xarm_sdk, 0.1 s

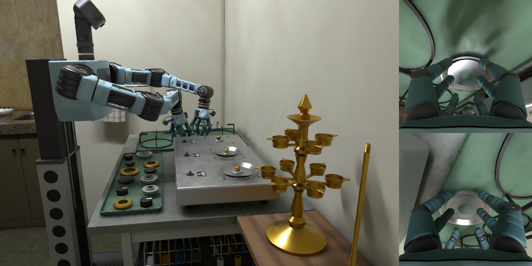R 430 171 910, 15 12 -98, -61 79 0, 46, tips 19 -31 131, 19 31 131, -19 30 131, -19 -30 131. L 520 246 911, -17 -13 -98, 62 -79 0, 45, tips 18 31 131, 19 -30 131, -19 -30 131, -19 30 131. Base. Camera 450 -1253 1302, 5 97 -25, 100 -5 -2
right.set_servo_cartesian([429.6, 170.5, 910.4, 179.8, 11.1, -142.3])
right.set_gripper_position(348)
right.move_thumb(18.5, -31.0, 131.2)
right.move_index(18.6, 30.9, 131.0)
right.move_middle(-18.6, 30.1, 131.2)
right.move_ring(-18.6, -30.2, 131.2)
left.set_servo_cartesian([520.4, 245.8, 911.5, -179.8, 12.2, 38.0])
left.set_gripper_position(340)
left.move_thumb(18.4, 30.7, 131.0)
left.move_index(18.6, -30.1, 131.0)
left.move_middle(-18.6, -30.0, 131.0)
left.move_ring(-18.6, 30.3, 130.8)
base.move(0.0, 0.0, 0.0)

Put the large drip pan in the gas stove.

right.set_servo_cartesian([430.0, 170.4, 904.7, 179.8, 11.2, -142.3])
right.move_thumb(18.5, -30.4, 131.2)
right.move_index(18.6, 31.1, 130.9)
right.move_middle(-18.6, 31.0, 131.5)
right.move_ring(-18.6, -31.0, 131.5)
left.set_servo_cartesian([520.5, 245.2, 906.4, -179.9, 12.1, 38.0])
left.set_gripper_position(344)
left.move_thumb(18.4, 30.9, 131.1)
left.move_index(18.6, -30.5, 131.0)
left.move_middle(-18.6, -30.3, 131.0)
left.move_ring(-18.6, 31.1, 130.8)
base.move(-0.1, 0.0, 0.0)
